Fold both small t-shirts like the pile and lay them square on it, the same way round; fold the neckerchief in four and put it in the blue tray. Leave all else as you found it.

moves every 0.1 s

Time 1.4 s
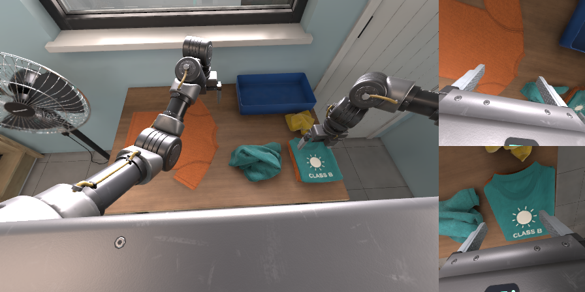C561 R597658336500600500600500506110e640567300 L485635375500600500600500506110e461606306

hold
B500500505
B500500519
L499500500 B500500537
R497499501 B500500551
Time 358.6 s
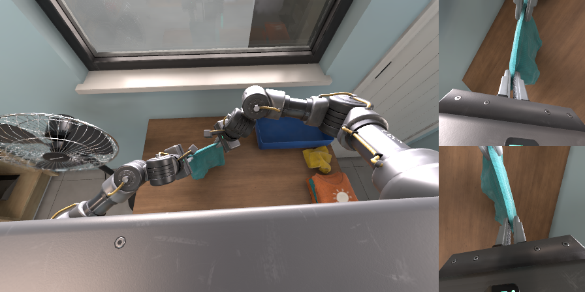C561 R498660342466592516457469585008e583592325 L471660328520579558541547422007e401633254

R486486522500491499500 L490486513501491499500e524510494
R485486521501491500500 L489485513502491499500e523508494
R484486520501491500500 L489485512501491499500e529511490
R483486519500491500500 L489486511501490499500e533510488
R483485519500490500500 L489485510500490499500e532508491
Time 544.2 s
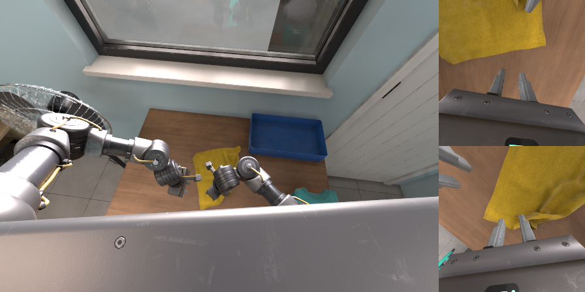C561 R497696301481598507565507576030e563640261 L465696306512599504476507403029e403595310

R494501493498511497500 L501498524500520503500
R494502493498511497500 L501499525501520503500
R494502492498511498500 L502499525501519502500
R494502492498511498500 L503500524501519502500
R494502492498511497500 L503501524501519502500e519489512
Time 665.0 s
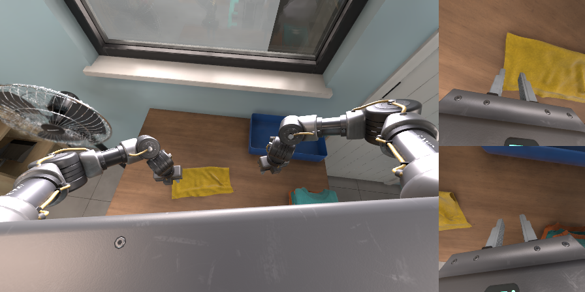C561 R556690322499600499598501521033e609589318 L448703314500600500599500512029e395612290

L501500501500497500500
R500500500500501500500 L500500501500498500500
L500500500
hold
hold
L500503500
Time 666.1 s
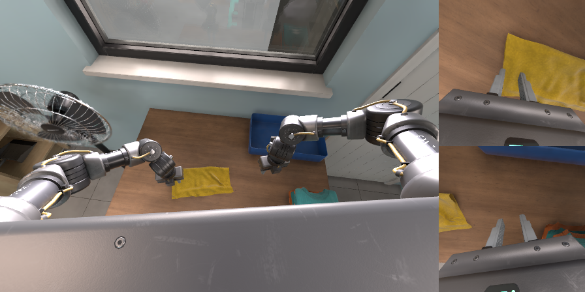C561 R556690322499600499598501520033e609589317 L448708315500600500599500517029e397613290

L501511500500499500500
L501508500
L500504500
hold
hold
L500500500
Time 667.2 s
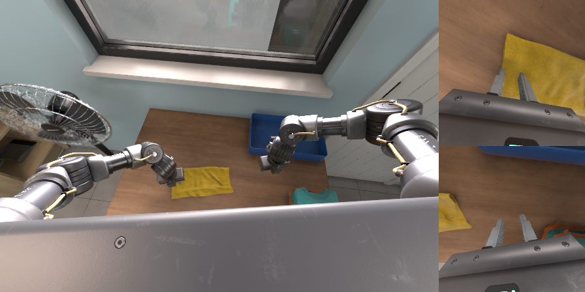C561 R556690323499600499598501520033e609589318 L448712315500600500598500518028e398615289

hold
hold
L500503500500500500506
hold
hold
hold
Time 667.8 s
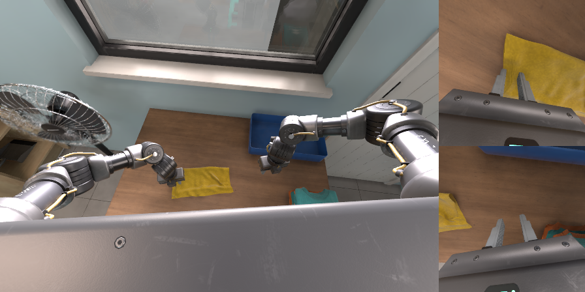C561 R556690322499600499598501520033e609589317 L449712315499600500598501517024e399615289

L500502499500499499506
hold
L499503499500500500506
hold
L499503499500500500506
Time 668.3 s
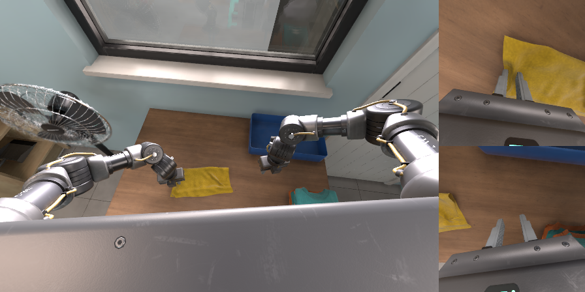C561 R556690322499600499598501520033e609589317 L449712315500600501598500518017e398615289

hold
L499503500500500500490
L499504500500500500493
L499503499499500500495
hold
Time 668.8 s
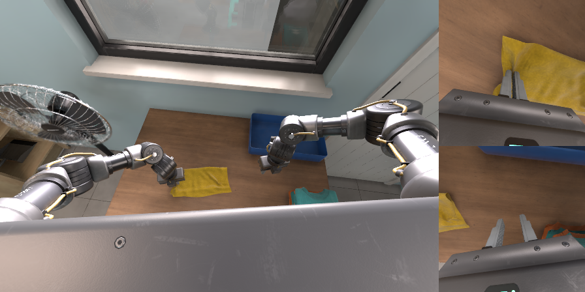C561 R556690323499600499598501520033e609589318 L449712315500600500598500518004e398615289

hold
L499504499
hold
L499503499
hold
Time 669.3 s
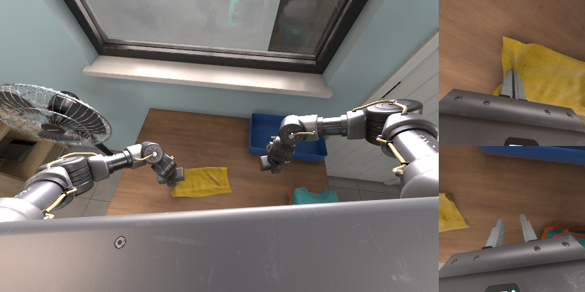C561 R556690323499600499598501520033e609589318 L449712315500600500598500518002e398615289

hold
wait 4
L499500500
L499499499
L499497500
L499494499
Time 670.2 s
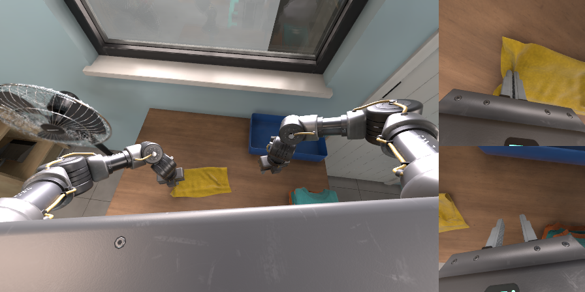C561 R556690322499600499598501520033e609589317 L449711314500600500598500518002e398615289

L500492500
L502492500
L502493501500499501500
L502494501
hold
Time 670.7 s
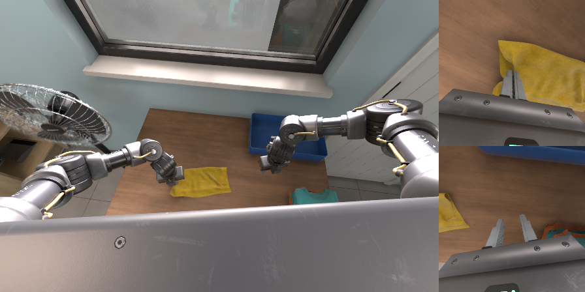C561 R556690322499600499598501520033e609589317 L449708315499600500598501519002e398614290

L501499500
hold
hold
hold
L501498500
L502496500
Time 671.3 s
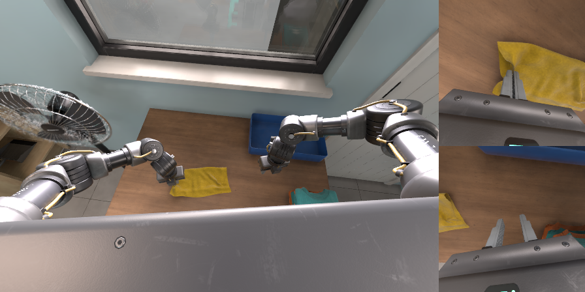C561 R556690322499600499598501520033e609589317 L450707315499600500598501519002e398614290

L503494500
L503493500500501499500
L504492500
L505492501
L506492501
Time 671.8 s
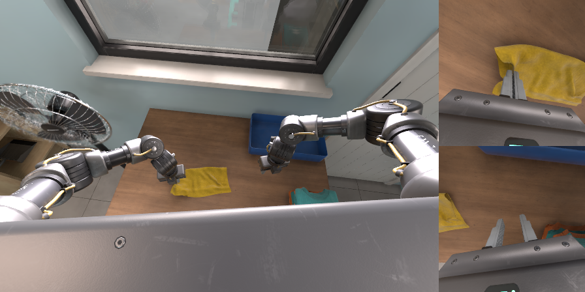C561 R556690322499600499598501520033e609589317 L452703315500600500598500518002e398613291

L506492501
L505494501
L504495501
hold
hold
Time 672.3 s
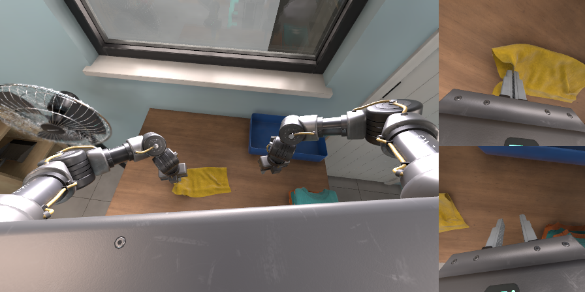C561 R556690322499600499598501520033e609589317 L453701315500600500598500518002e400613292

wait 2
L501499500
L502497500
L504495500
L507493500
L510490500
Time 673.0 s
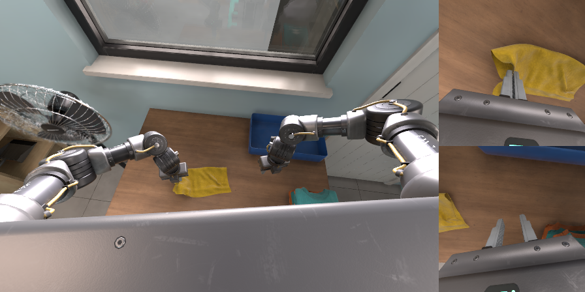C561 R556690322499600499598501520033e609589317 L455699315500600500598500518002e400613293

L512488501500501501500
L513488501e511492514
L514489501e511488518
L515489502e512486520
L516490501e515487520
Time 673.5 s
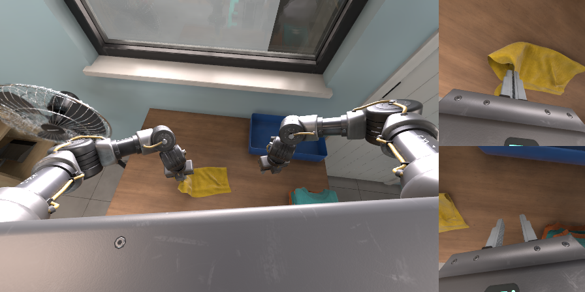C561 R556690322499600499598501520033e609589317 L462694316500600500599500517002e406609300

L516490501500501501500e517487519
L516492501e518486518
L518493501499500501500e520486518
L518495501499500501500e522488516
L518496501500501502500e523493512
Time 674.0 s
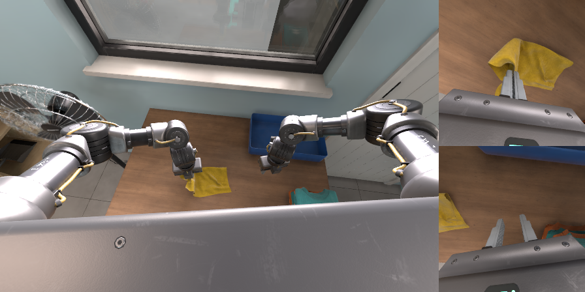C561 R556690322499600499598501520033e609589317 L470690317498600500599502516002e415602309

L518497502500501502500e522497508
L518497501500500502500e523501505
L519498501500500502500e522504501
L518499501500501502500e523506499
L518501501500501502500e524506498
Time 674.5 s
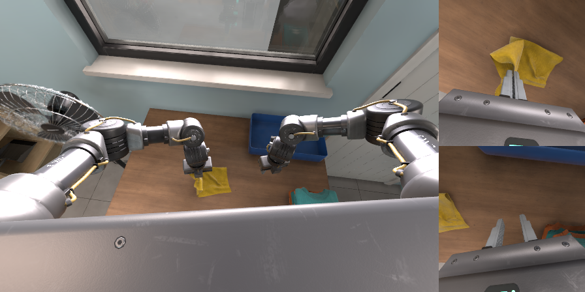C561 R556690322499600499598501520033e609589317 L480689318495600500599505515002e426602312

L518503501500500503500
L517504501500500503500
L514505501500501503500
L511505501e518497502
L508503501500500501500e512495503
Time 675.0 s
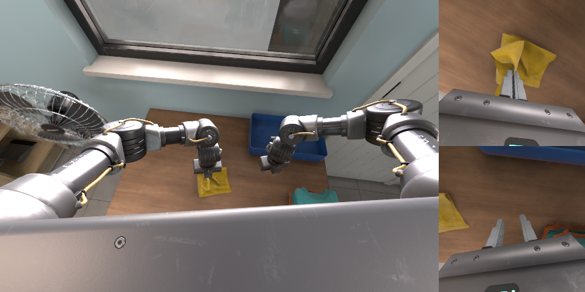C561 R556690322499600499598501520033e609589317 L487691318490599499598510514002e438603312

L504501501e508496503
L502501500e504498502
hold
hold
hold
hold
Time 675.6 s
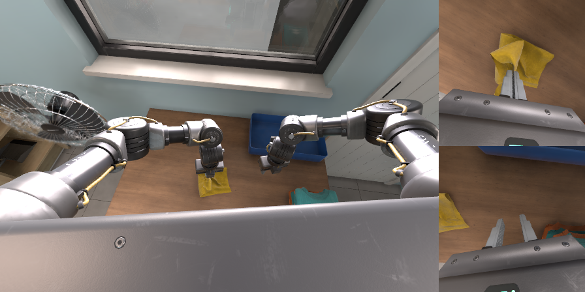C561 R556690322499600499598501520033e609589317 L489691318490599499598510514002e440602312

L501501500
L503502500500500501500
L507503500
L510505501
L511506501500501501500
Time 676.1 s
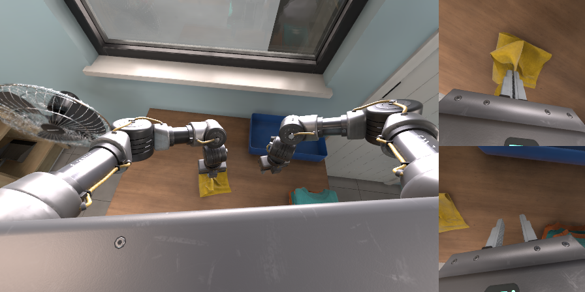C561 R556690322499600499598501520033e609589317 L492693319489599499598511514002e443602312

L512507501500501502500
L511508501
L511508501500500502500
L510509501
L510509501500500502500
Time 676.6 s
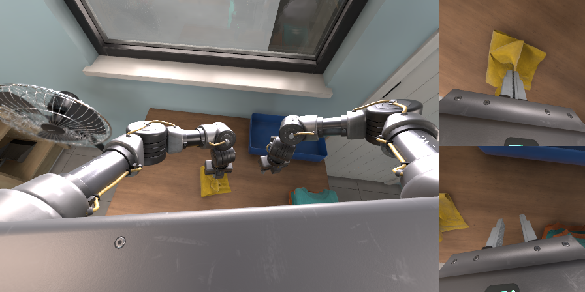C561 R556690322499600499598501520033e609589317 L497697319485599499598515514002e453603310

L510510501500500502500
L510510501500501503500
L508510500
L507509500501500502500
L505507501501500502500
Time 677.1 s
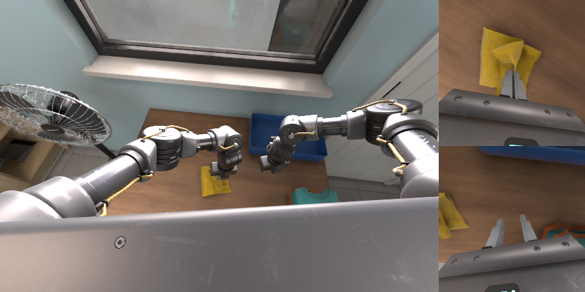C561 R556690322499600499598501520033e609589317 L501702320481598499597519513002e463604307

L503505501
hold
hold
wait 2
L500500500
L500500500499500500510
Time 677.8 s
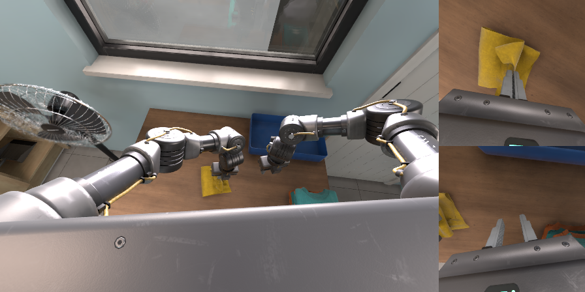C561 R556690322499600499598501520033e609589317 L502703320481598499597519513002e466604305

L500500500499500500507
L499499500500500500520
L499499500500500500500
L497498500500500499528
L496496499
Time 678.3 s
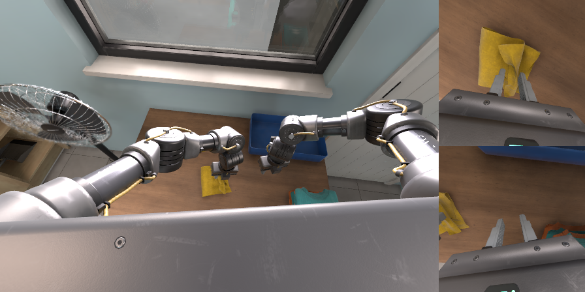C561 R556690322499600499598501520033e609589317 L502703320481598499597519513036e465604306

L494495499500500499510
L494496500
L495497500500500499500
hold
hold
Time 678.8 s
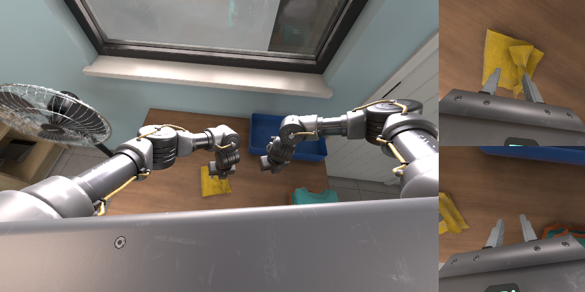C561 R556690322499600499598501520033e609589317 L499701320483598499598517513046e460604307

hold
L501500500500500500503
R501499500 L501500500500500499507
R502499500 L502500500500500498500
R503498500 L503500500500500498510
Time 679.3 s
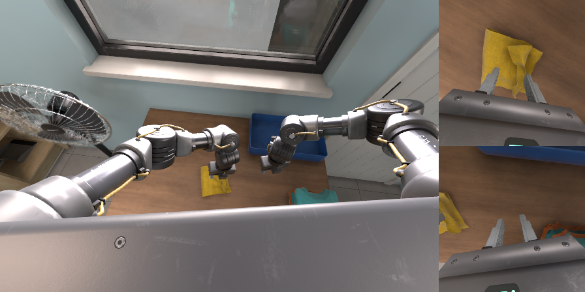C561 R557690322499600499598501520033e610589317 L500701320484599499598516513060e459604308

R504497500 L505500499500500497500
R505497500 L506500499500500496510
R506497500501500499500 L505501500500500495500
R507496500 L505501500500500495508
R507496500 L504501499501500495500
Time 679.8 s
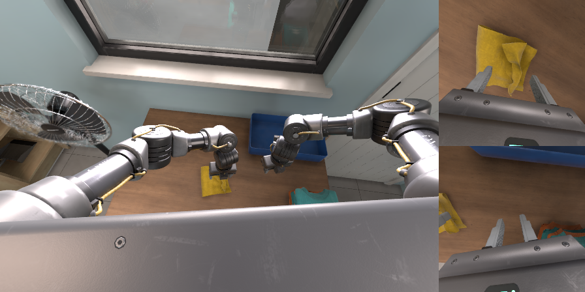C561 R560688323500600500598500520033e612588317 L503701320492600499599508513081e456605308

R507496500 L504502499501500495500
R508496500 L503506499500500496500
R509495500 L503509500500500496503
R509495501 L502512500500500497500
R509495501 L501513500500500497500
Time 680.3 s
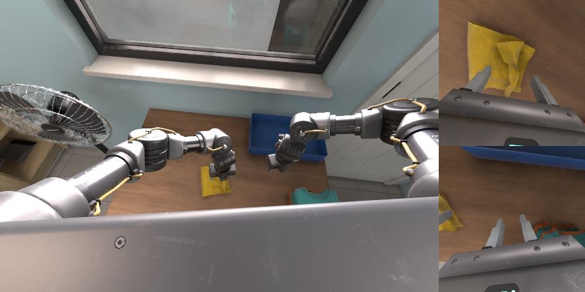C561 R563686323500600500598500520033e616585315 L504706319498600499599502513084e453607307

R509495501 L501513500
R509495500 L500512500
R509496500 L501510499501500499500
R509496500 L501507499
R507496500 L504504500
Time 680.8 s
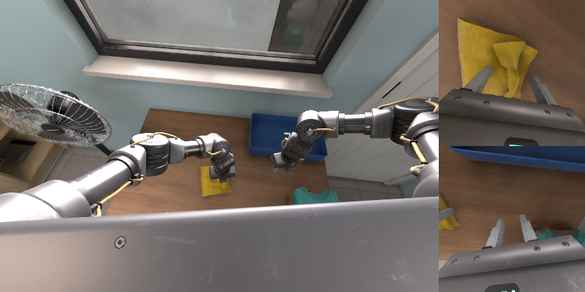C561 R568684323500600500598500520033e620583313 L505711319500600500599500513084e453610305

R506497500 L506502500
R505498500 L507501501
R504498500 L508500501
R502498500 L508499501
R502499500 L507499501
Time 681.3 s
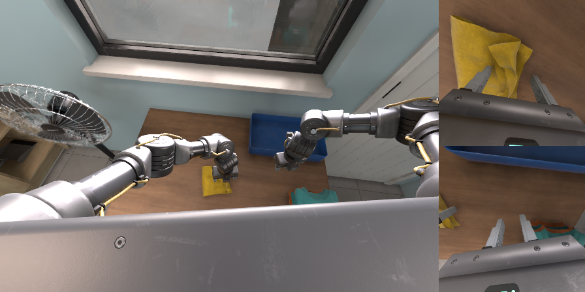C561 R570683323500600500598500520033e622582312 L508711320500600500599500513084e458610304

L507499501
L505500500
L504500500e503503496
Le501504496
hold
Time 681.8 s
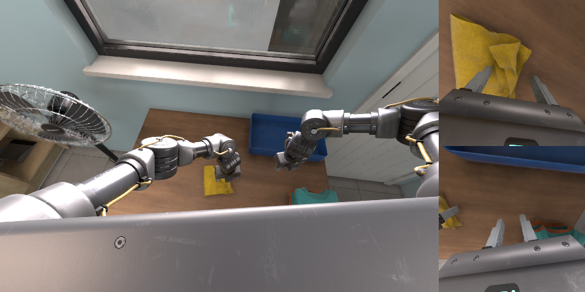C561 R570683323500600500598500520033e622582312 L510711320500600500599500513084e460610302

hold
hold
L500499500
L500498500
L500496499
L500495498499501500500
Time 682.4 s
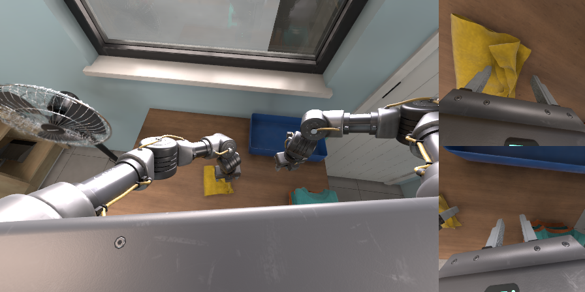C561 R570683323500600500598500520033e622582312 L510710320500600500599500513084e460610302

L499495497
L499496496500501500495
L499498494
L500500493500501500489
L501501493
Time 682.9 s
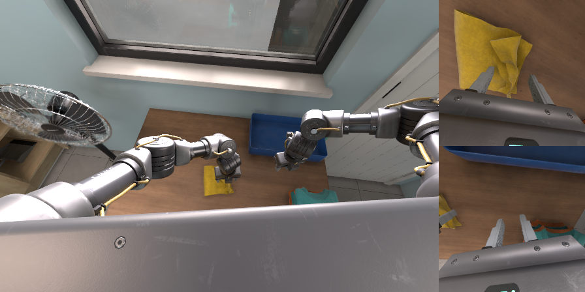C561 R570683323500600500598500520033e622582312 L510709318500600500599500512073e458611303

L501501495500500500490
hold
L501501499500500500490
L502501500
L502501499500500500493
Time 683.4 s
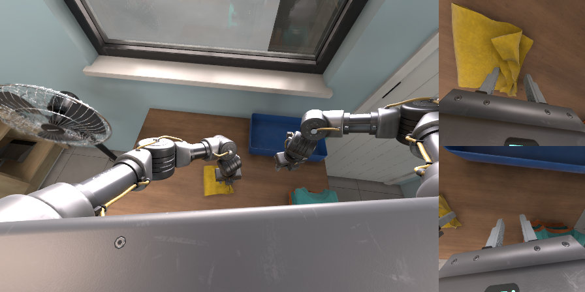C561 R570683323500600500598500520033e622582312 L511709316500600500599500511052e458611302

L502500499
L502500500500500500495
L502499500
L502499500500500500496
L502498500
